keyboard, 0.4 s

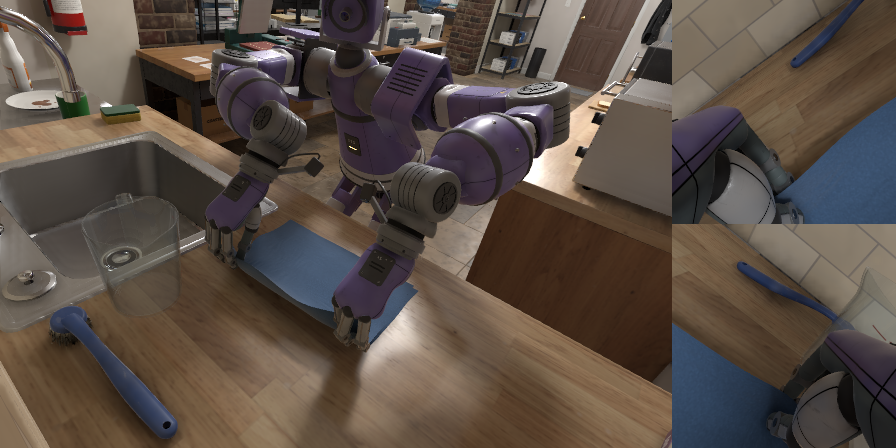R -116 431 513, 0 100 1, -60 1 -80, 0, tips 20 47 121, 21 61 127, 4 54 125, -12 49 122. L 70 433 372, 1 100 1, 60 -1 80, 0, tips 15 -33 124, 22 -48 125, 8 -49 124, -13 -49 123. Camera 472, 6 56 83, 99 -11 0

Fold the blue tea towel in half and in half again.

R> a4 f7 s5 L> a4 f7 s5 x1
